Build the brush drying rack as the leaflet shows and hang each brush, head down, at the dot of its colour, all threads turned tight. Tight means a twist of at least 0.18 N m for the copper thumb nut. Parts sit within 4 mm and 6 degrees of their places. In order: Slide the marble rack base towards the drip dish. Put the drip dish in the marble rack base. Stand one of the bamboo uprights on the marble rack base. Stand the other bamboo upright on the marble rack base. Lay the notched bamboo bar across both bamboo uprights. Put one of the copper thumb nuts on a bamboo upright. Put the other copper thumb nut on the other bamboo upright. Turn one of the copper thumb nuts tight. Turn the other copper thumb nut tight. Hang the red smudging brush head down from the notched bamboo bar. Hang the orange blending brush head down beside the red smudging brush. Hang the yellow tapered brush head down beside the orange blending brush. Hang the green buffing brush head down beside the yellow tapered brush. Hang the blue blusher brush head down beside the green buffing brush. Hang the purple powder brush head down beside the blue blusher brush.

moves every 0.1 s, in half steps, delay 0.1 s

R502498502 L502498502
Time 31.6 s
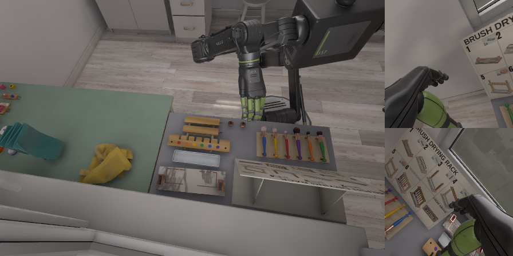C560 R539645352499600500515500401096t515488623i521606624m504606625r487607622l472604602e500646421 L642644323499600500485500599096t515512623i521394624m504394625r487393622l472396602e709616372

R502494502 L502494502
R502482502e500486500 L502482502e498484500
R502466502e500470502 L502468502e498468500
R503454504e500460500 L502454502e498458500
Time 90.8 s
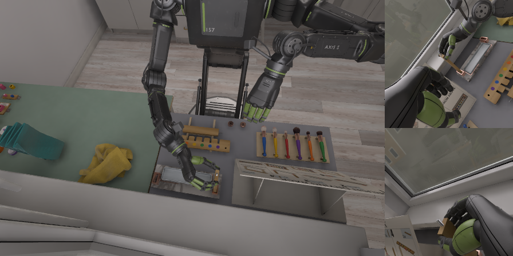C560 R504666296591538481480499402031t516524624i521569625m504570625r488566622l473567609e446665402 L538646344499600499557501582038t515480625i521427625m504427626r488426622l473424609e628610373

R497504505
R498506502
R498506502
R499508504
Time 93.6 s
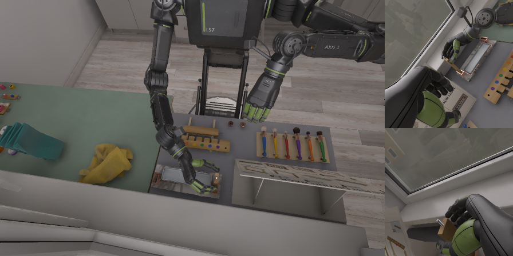C560 R503673296591537480479500402046t515516624i521577625m504577625r487577622l473579609e447667403 L538646344499600499557501582038t515480625i521427625m504427626r488426622l473424609e628610373

R481490507
R472484516500500502500t500501500
R470480531503500506500
R482480551504500512500
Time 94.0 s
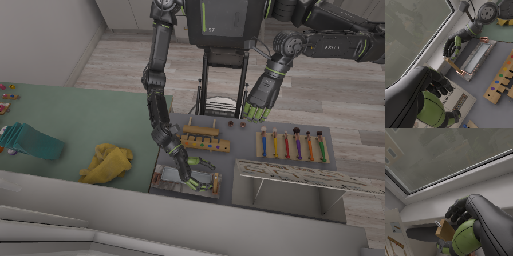C560 R499671298590538480479500402044t515517624i521576625m504576625r487576622l473578609e445667405 L538646344499600499557501582038t515480625i521427625m504427626r488426622l473424609e628610373

R497480571502498516500
R510484581503498522500
R517492582506498527500
R517502572507498531500
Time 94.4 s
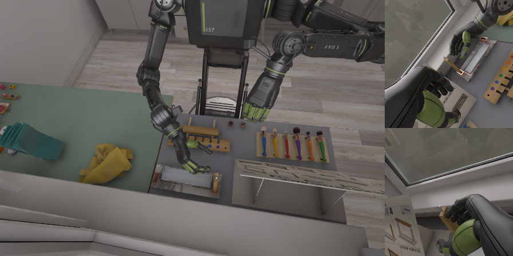C560 R499669315582554482479499402044t515518624i521576625m504576625r487576622l473578609e436671415 L538646344499600499557501582038t515480625i521427625m504427626r488426622l473424609e628610373

R517514560507498533500
R518522550507498533500
R515526546507496535500
R515524544507496535500
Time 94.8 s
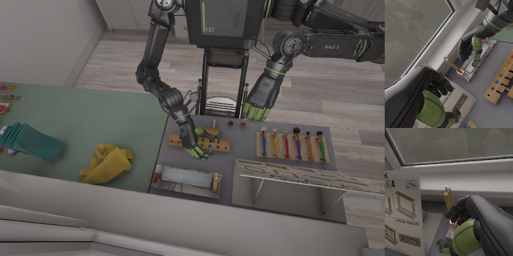C560 R501674326568571485479499402044t515518624i521576625m504576625r487576622l473578609e435671416 L538646344499600499557501582038t515480625i521427625m504427626r488426622l473424609e628610373

R515524544507498535500e502492488
R515526546507498535500
R515526546508498537500
R515526546508498537500
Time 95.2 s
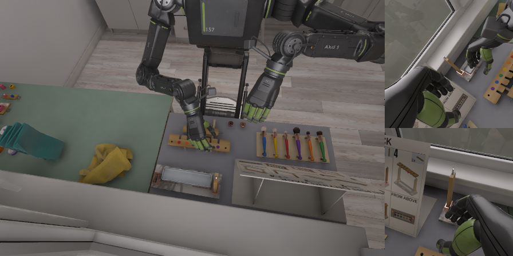C560 R504681337543590490480499402044t515518624i521576625m504576625r487576622l473578609e436670414 L538646344499600499557501582038t515480625i521427625m504427626r488426622l473424609e628610373

R515526544507498535500
R515530544507498535500
R517532544507498535500
R515536546508498537500
